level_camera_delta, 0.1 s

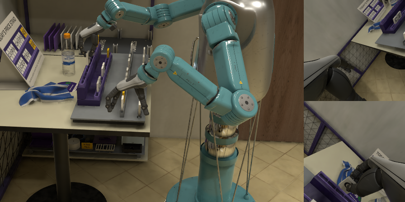R -242 611 1622, -4 100 1, -100 -4 1, 3, tips 16 38 125, 24 57 125, 7 55 125. L -49 625 1164, 0 100 0, 98 0 -22, 96, tips 15 12 123, 21 -106 124, 4 -106 125. Base. Camera 1599, 2 45 89, 100 -4 0

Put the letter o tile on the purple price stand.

R482507480499500501497t501511497i499496498m499494497 L500500500500500500500
